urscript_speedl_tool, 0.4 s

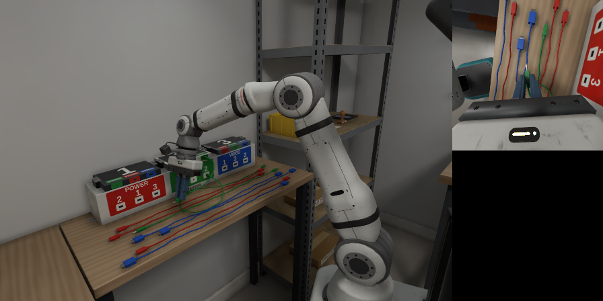R -165 401 775, -19 94 -27, -82 0 57, 9. Camera 481, -1 31 95, 100 5 0

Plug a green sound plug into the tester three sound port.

speedl(in_tool([-0.034, 0.012, -0.031, -0.33, 0.01, 0.96]), a=5)
rq_move(255)
